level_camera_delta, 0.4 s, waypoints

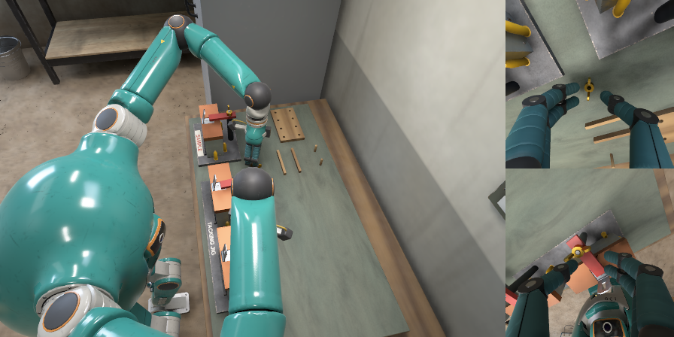R 2 688 315, -1 100 1, -32 1 -95, 38, tips 0 -26 145, 12 29 146, -12 29 147. L 16 793 663, -2 100 -5, 27 6 96, 30, tips 0 24 145, 12 -23 147, -12 -23 147. Base. Camera 854, 1 79 61, 100 -1 0

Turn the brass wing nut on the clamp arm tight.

R529501492499500500507t500494501i500500500m500500500 L500500500500502500501t500500500i500499500m500500500 B500500500
